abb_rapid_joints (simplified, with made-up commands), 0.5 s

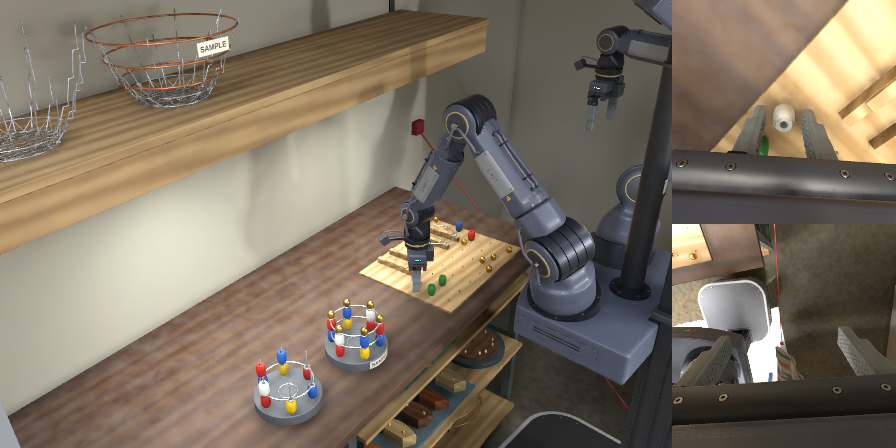R joints -17 -19 -22 103 -27 93 -6, 278 -377 377, 0 0 -100, 0 -100 0, 110. L joints -17 48 -26 107 -3 27 45, 457 205 31, 0 0 -100, 69 -73 0, 36. Torso joints 565. Base. Camera -429 1287 993, 65 -59 -48, -69 -73 -4
T_ROB_R: MoveAbsJ [-17.2,-19.3,-22.4,102.6,-27.3,92.8,-6.2], v10, fine, tool0;
T_ROB_R: g_MoveTo 110.0;
T_ROB_L: MoveAbsJ [-17.2,48.1,-25.8,106.8,-2.6,27.4,44.9], v10, fine, tool0;
T_ROB_L: g_MoveTo 36.4;
Set_torso [564.6];
Set_base [0.0,0.0,0.0];

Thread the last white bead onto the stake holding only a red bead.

T_ROB_L: MoveAbsJ [-18.0,46.8,-26.2,107.1,-2.8,28.5,45.1], v20, fine, tool0;
T_ROB_L: g_MoveTo 10.4;
